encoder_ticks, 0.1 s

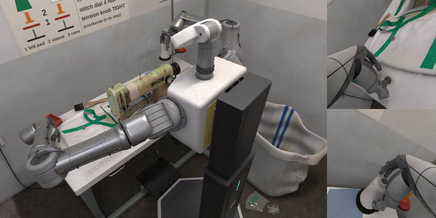R joints 56 76 -50 76 -119 53 -130, 743 -505 971, 19 6 -98, 87 -47 14, 72, tips 11 7 134, 26 95 136, 7 95 135, -11 44 71. L joints 40 72 -52 90 99 -43 -32, 645 438 798, 0 0 -100, -69 73 0, 17, tips 16 -27 122, 18 -74 123, 7 -47 80, -11 -43 71. Torso joints 689. Base. Camera -370 647 1776, 53 -53 -66, -73 -68 -4
2681,2916,1476,2911,700,2651,572,72,11,7,134,26,95,136,7,95,135,-11,44,71,2504,2870,1451,3073,3175,1561,1679,17,16,-27,122,18,-74,123,7,-47,80,-11,-43,71,689,0,0,2048

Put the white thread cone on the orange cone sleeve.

2672,2912,1473,2913,691,2640,581,72,11,7,134,26,95,135,7,95,135,-11,44,71,2504,2871,1451,3073,3174,1561,1680,17,16,-27,122,18,-74,123,7,-47,79,-11,-43,71,690,0,0,2048
